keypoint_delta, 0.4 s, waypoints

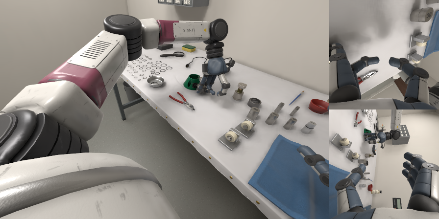R 278 185 144, -14 6 99, -1 -100 6, 90, tips 0 -54 145, 23 53 146, 0 53 147, -23 53 147. L 212 330 459, 15 90 -41, 31 -43 -85, 20, tips 0 20 129, 23 -94 136, 0 -18 131, -23 -100 131. Camera 384, 0 66 75, 100 0 0

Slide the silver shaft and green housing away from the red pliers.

R500500500500505500500496501t500500500i500500501m500500501r500500500 L498499504499503505501498498t500501500i500487487m500499500r500494493
